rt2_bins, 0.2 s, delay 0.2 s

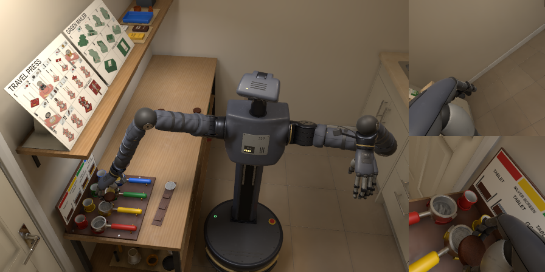R 286 -707 98, -1 0 -100, 48 -88 -1, 51, tips 15 13 124, 24 79 126, 6 78 125, -10 42 56, -22 42 51. L 421 352 484, 0 0 -100, -100 0 0, 96, tips 15 12 123, 21 -106 124, 4 -106 125, -13 -107 122, -28 -104 102. Base. Camera 1293 -94 1440, -74 -9 -66, -12 99 -1

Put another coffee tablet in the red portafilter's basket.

0 163 122 125 129 128 153 159 128 128 128 128 128 128 128 128 128 128 128 128 128 128 128 128 128 128 128 128 128 0 128 128 128 128 128 128 128 128 128 128 128 128 128 128 128 128 128 128
